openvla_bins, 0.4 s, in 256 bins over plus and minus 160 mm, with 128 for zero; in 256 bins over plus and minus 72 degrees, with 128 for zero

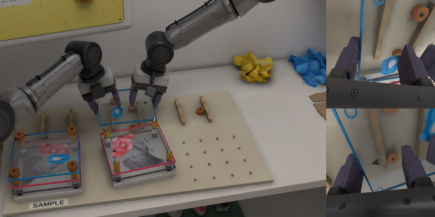R -56 -24 1292, -26 80 54, -95 -12 -29, 57. L -162 -13 1278, 27 75 61, 95 -31 -4, 57. Base. Camera 1628, 0 -80 -60

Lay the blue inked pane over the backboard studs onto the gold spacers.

106 127 80 128 147 142 153 106 115 95 128 147 142 152 128 128 128
